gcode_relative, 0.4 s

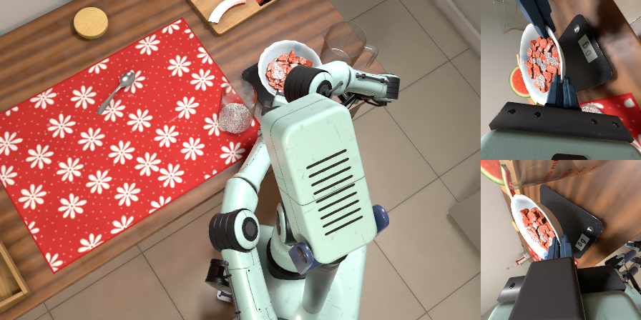R -67 -600 103, 68 -21 -70, -67 20 -71, 6. L 23 -537 104, -7 -75 -66, 7 65 -75, 6. Camera 128 215 1658, -1 -33 -94, -98 -19 8

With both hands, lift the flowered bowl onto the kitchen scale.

T1 G91 G1 X0.0 Y-0.5 Z-26.1 A0.0 B0.0 C0.0 S0.0
T2 G91 G1 X0.9 Y0.6 Z-26.1 A-0.2 B-0.1 C0.1 S0.0
